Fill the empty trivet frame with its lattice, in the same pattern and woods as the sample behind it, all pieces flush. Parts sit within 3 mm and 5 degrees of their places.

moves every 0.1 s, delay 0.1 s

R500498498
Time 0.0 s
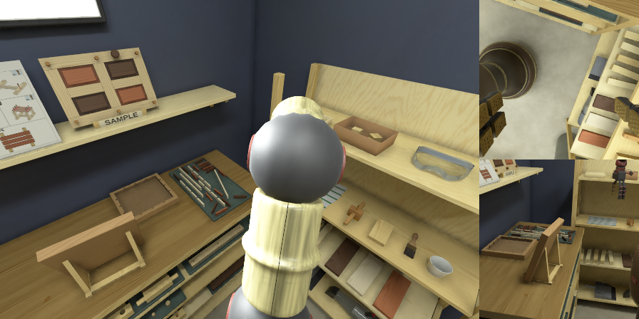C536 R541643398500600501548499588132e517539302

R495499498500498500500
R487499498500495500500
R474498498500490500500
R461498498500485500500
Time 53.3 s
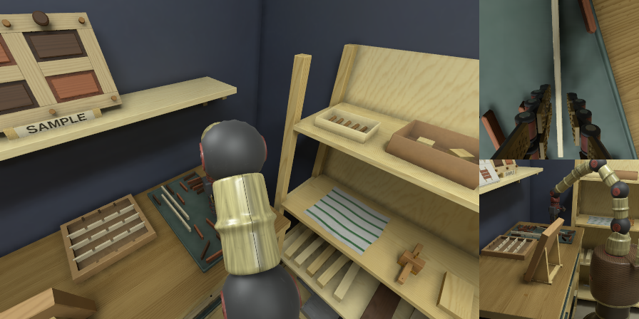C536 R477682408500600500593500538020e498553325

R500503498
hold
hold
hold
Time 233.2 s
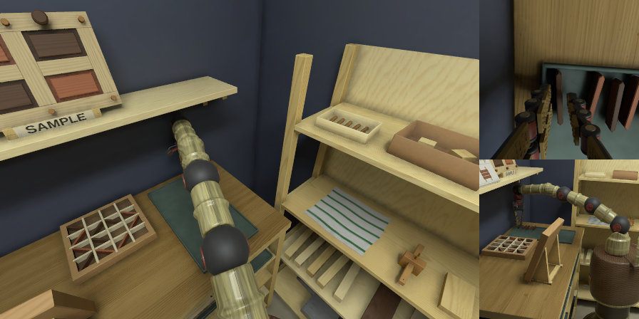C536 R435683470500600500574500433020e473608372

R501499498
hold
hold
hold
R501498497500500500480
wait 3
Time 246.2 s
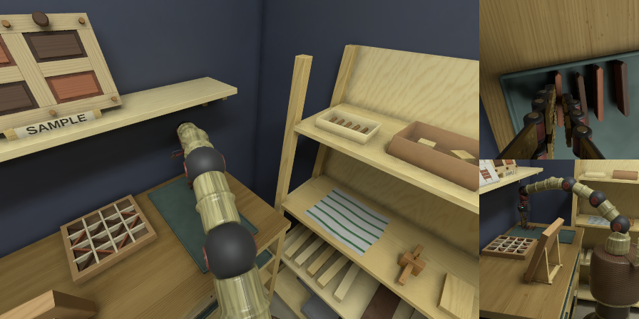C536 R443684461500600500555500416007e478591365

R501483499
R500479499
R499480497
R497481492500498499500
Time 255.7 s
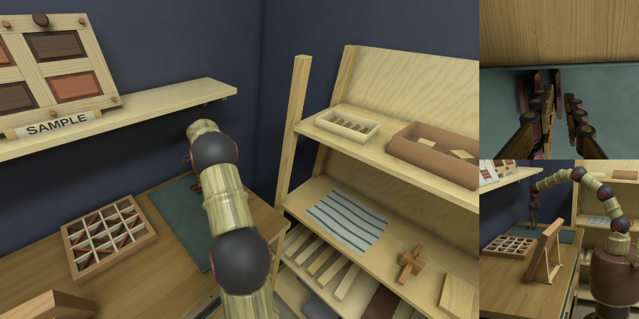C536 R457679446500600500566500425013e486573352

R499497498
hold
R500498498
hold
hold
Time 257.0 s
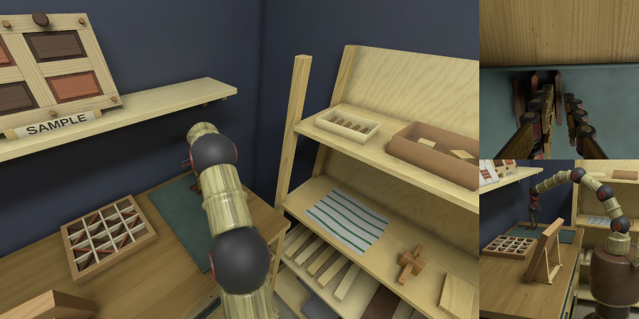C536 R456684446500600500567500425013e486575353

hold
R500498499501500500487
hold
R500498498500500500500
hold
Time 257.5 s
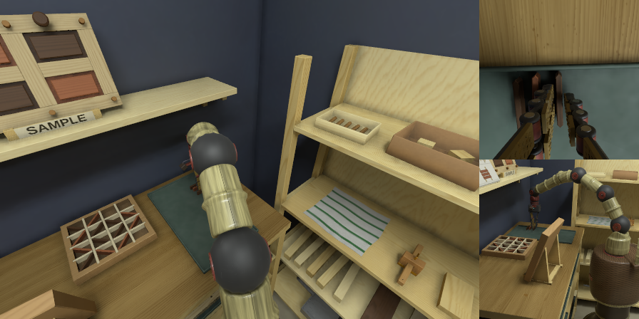C536 R456684446500600501567500425013e486574353

hold
R501498499
hold
hold
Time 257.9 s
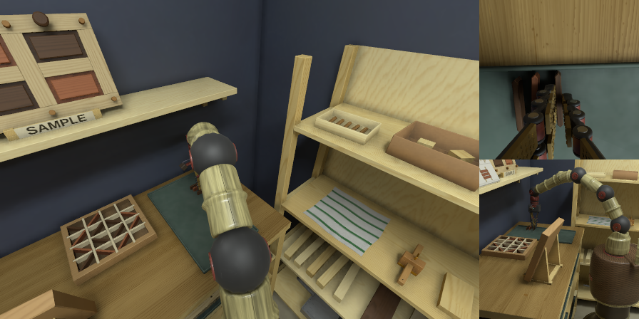C536 R456684446500600500567500425007e486574353

R500497499
R500491499
R500485498
R501480498
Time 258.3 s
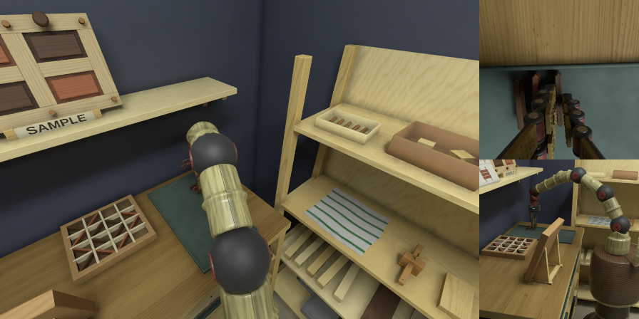C536 R456682446500600500566500425007e486573352

R500479498
R494481498500499499500
R486486495501496499500
R474491486501490499500
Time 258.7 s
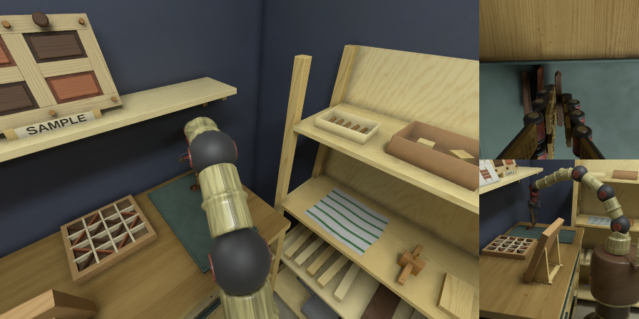C536 R453675445501600501568500427007e485571350

R464493475501483499500
R459494460501476499500
R460497448501472499500
R459497446501472500500
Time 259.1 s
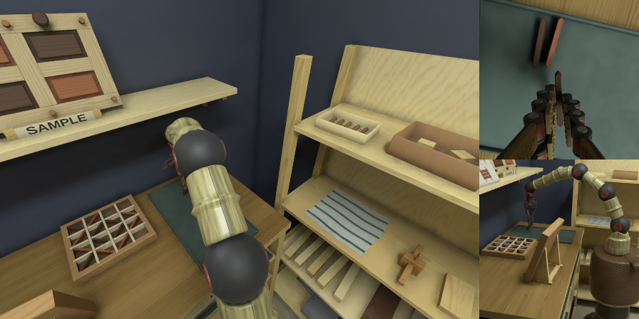C536 R437673430502600503588500453007e479565339

R455498451501474500500
R447498464501479500500
R440499476501484500500
R434500488500488500500
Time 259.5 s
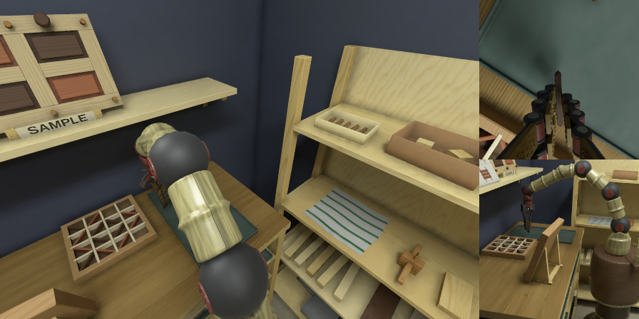C536 R417673415502600506598500481007e473562332

R433500496501492501500
R435499503502496501500
R440498506502498501500
R450499507502499501500
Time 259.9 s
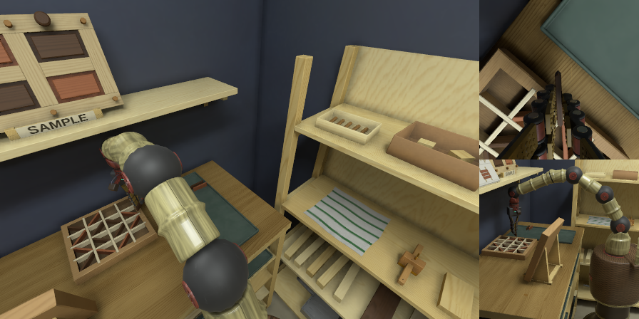C536 R387673414502600508600499492007e455574335

R460500507
R473500506502500501500
R483500504502500501500
R492499501
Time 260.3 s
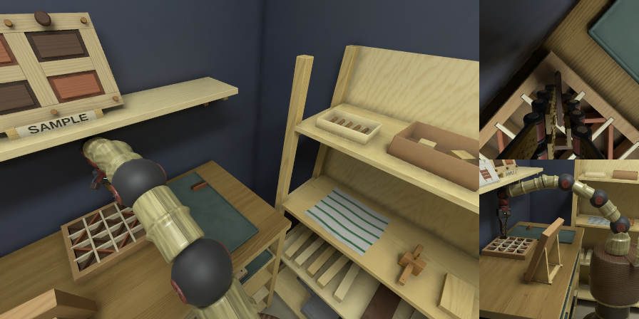C536 R374674417502600509600499493007e448582338

R498498500501500501500
hold
hold
hold
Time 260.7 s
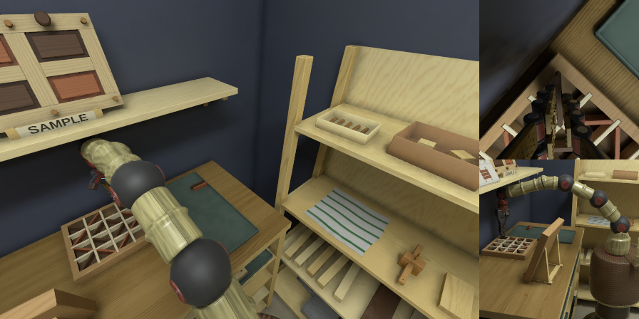C536 R372674417501599511600500493007e446583338

hold
R502499498
hold
hold
hold
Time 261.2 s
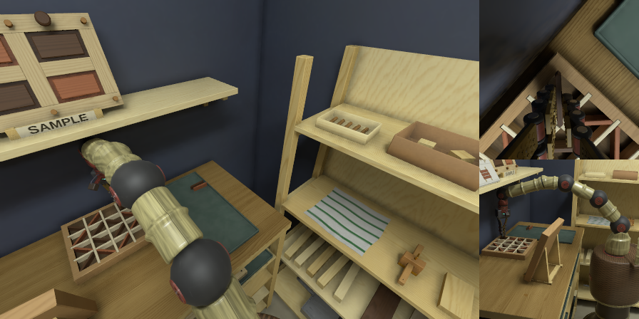C536 R373675417501599511600500493007e446583338

hold
R501500499
R501501498
R501503497
R501503496501500500500
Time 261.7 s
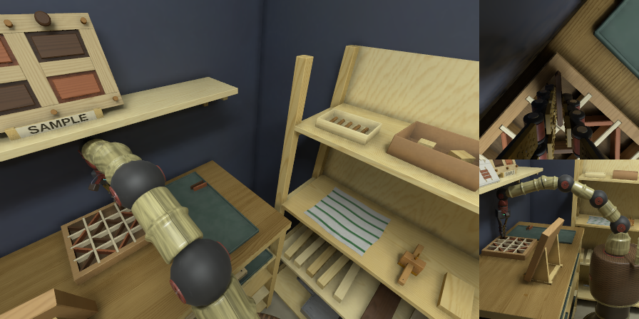C536 R373676417501599510600500493007e446583338

R501502496
R500500496500500500500
R500500497497500500500
R501501498494500501500
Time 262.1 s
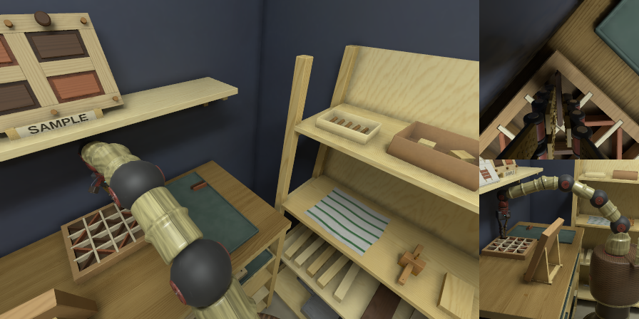C536 R373677416501599511600500493007e446583337

R501503500493500501500
R502504500494500500500
R501504500496500500500
R501503500498500500500
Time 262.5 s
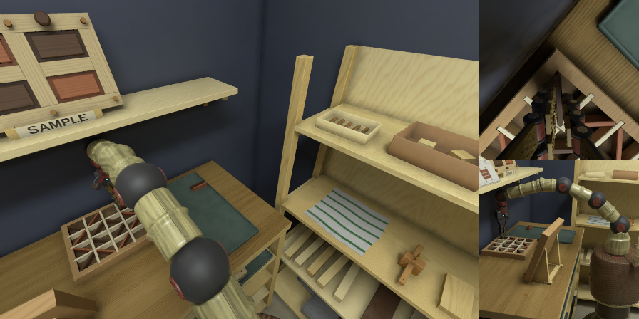C536 R373679417500600501600500492007e445587341

R501503499
R501502499
R501503499
R501503499
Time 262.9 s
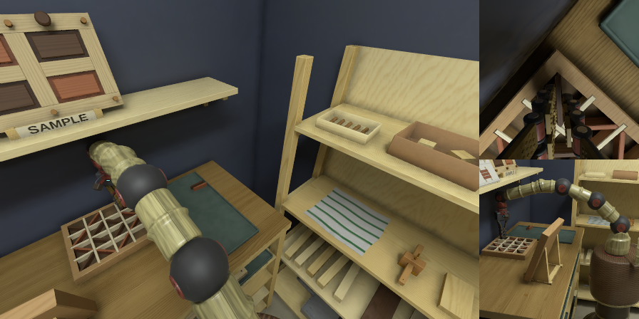C536 R373681417500600500600500493007e445589343

hold
hold
R501499499500500500510
R501499499500500500506
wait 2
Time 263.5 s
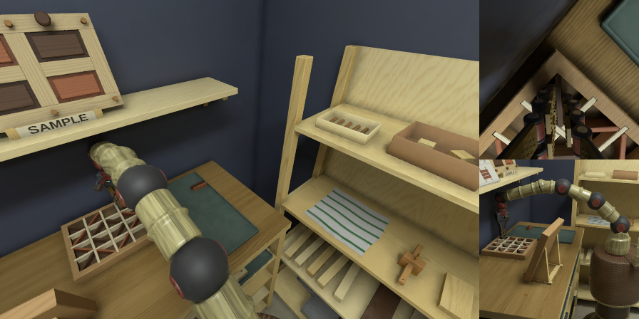C536 R373682417500600500600500493007e445590343

hold
hold
hold
R500492499
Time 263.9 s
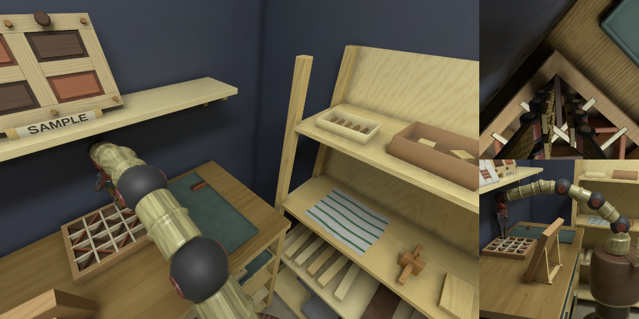C536 R373682417500600500600500493012e445590343

R500485499
R504482496500498500500
R511484493500495499500
R525489487500488498500
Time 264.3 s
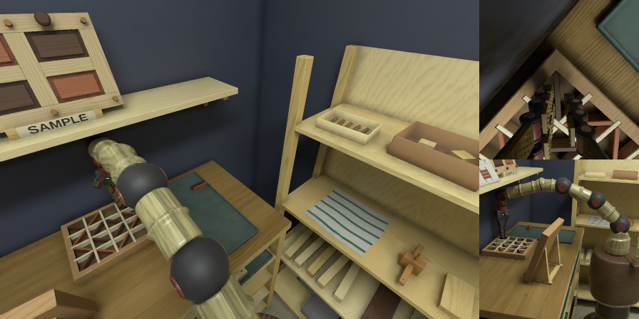C536 R374677416501600500600499495013e446588342

R537490482500481497500
R549491478500474497500
R557494476501469497500
R560496479501466498500
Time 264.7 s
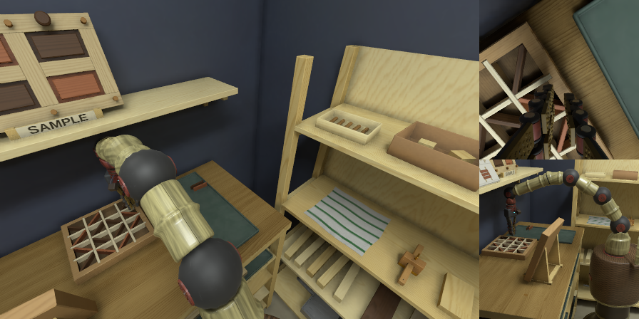C536 R391674409504600501596496526013e455574336

R560497484501465497500
R556498493501464497500
R552499502501464497500
R547499514501464497500
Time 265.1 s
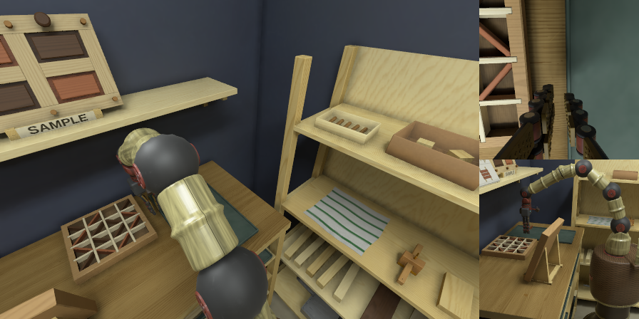C536 R415674405505600507570492571013e469560327

R542499524502464498500
R536498537502464498500
R531498547502464498500
R526499556503464499500
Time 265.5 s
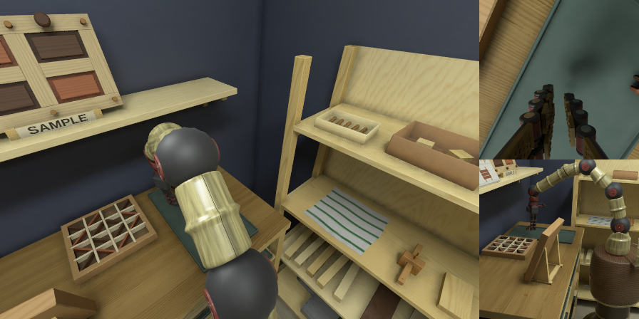C536 R433674417502599511523488597013e478557328

R523499559503464500500
R524498554503466501500
R524498545504467501500
R523500533504471501500
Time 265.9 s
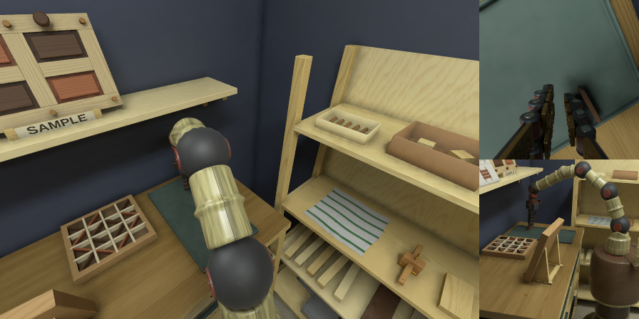C536 R443674441495599514473485595013e483564340

R521502522504476501500
R516505512503483502500
R511508505503490502500
R505506501502495501500
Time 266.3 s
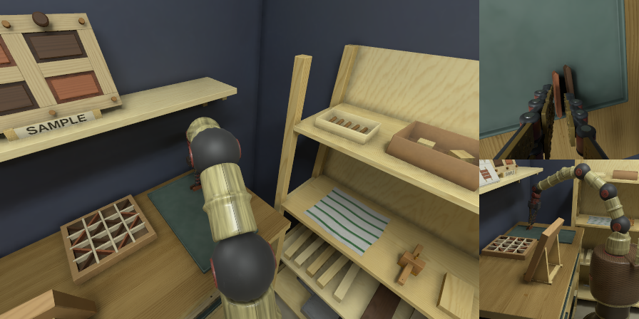C536 R451677450488598515445481581013e487568346

R502501499
hold
hold
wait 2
R500498499
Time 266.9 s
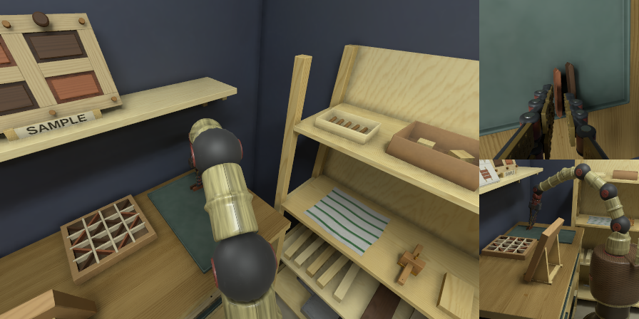C536 R452678450488598516443479579013e489568347

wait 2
R500498498
R500499498
R500502498
R501504498500499500500
R501504498
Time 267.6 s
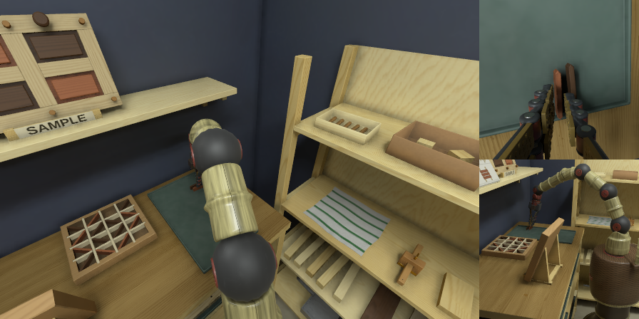C536 R452679450488598516442480579013e488568347

R501503499
R500504499501500500500
R500504498
R500503498
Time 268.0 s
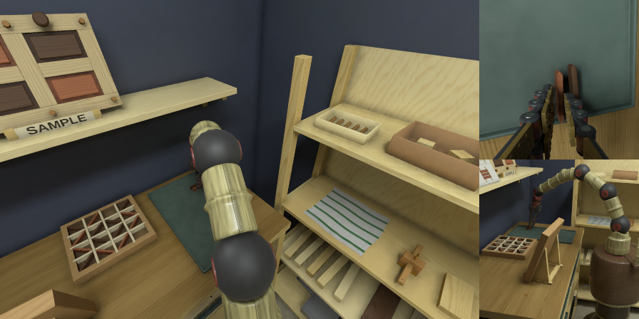C536 R452682450488598517442479579013e488569348

R501503499
R501504499
hold
hold
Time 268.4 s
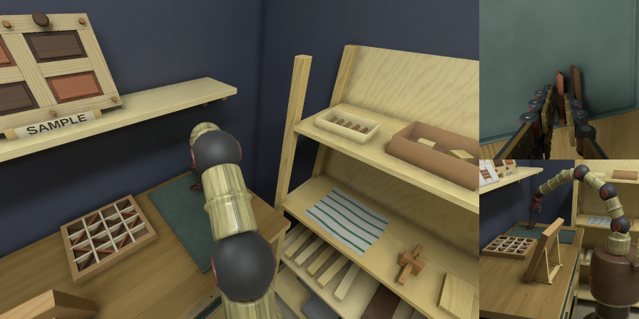C536 R452684450487598517442479579013e488570348

hold
hold
R500498498500500500487
hold
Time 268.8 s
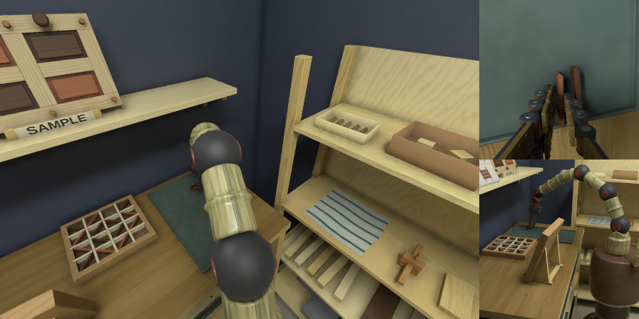C536 R452684450487598517442479579013e488570348

hold
R501498499
hold
hold
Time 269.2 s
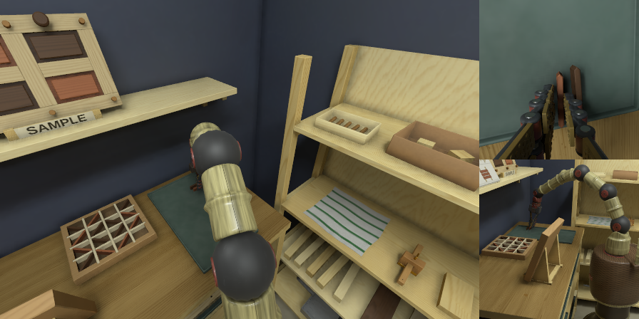C536 R452684450488598517442479579009e488570348

hold
hold
hold
hold
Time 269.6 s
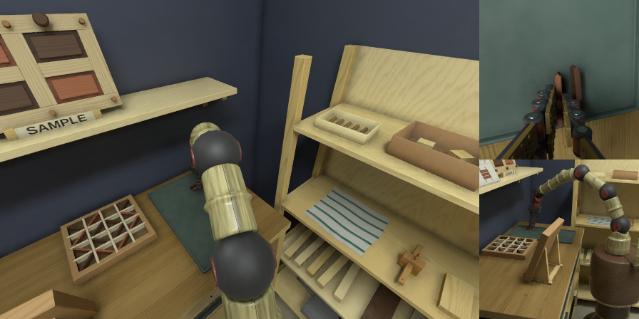C536 R452684450488598517442479579007e488570348

R500491499
R500484499
R500479499
R500480498
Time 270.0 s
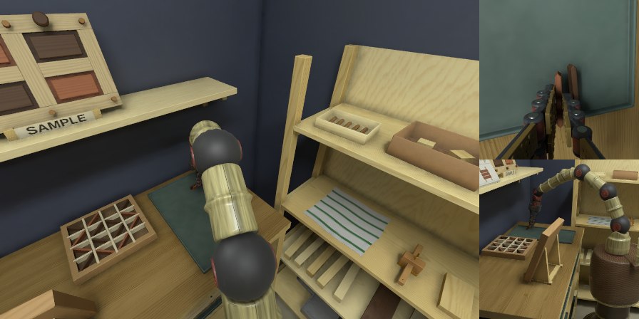C536 R452679450487598517442479579007e488568347

R496482496498502500500
R489485493497504500500
R476488484497508499500
R465491472497513499500
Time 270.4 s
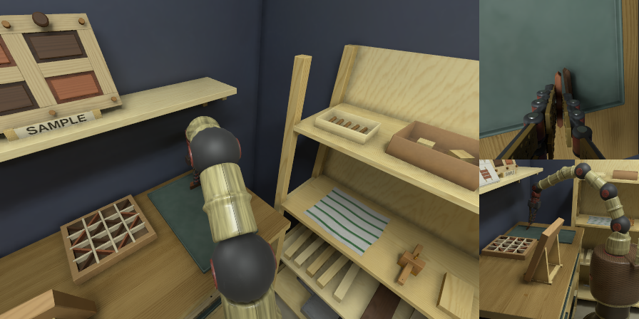C536 R448674448488598515445481582007e487567346

R462494457497519500500
R464496446497522501500
R466497441497521501500
R465498442496520501500
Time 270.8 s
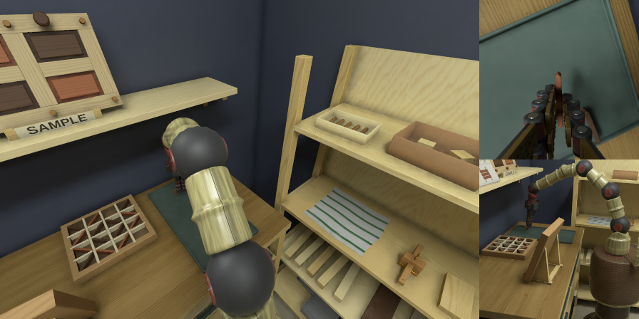C536 R430672426492599513474485595007e480560333

R458499449496519501500
R451500456496517501500
R443500466496513501500
R438499476496509502500
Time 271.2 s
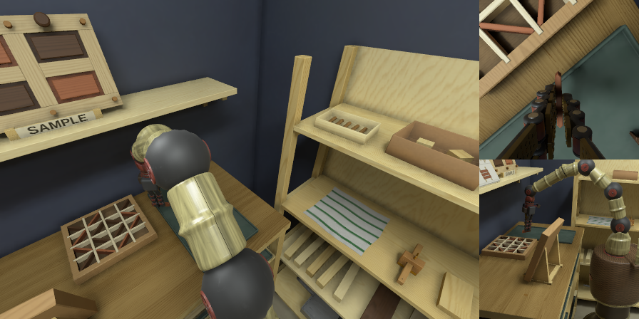C536 R413672409494599511497489599007e474558326

R435499487497507503500
R434498495497505503500
R435499500497503503500
R439500503498501503500
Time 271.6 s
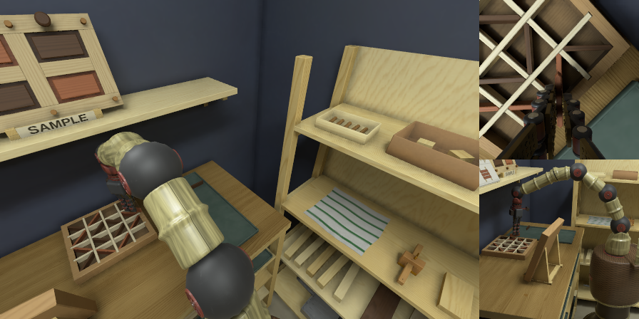C536 R382672404493600506507495600007e457569330

R449500505498500503500
R459500505498500503500
R472500505497500503500
R482501503498500503500
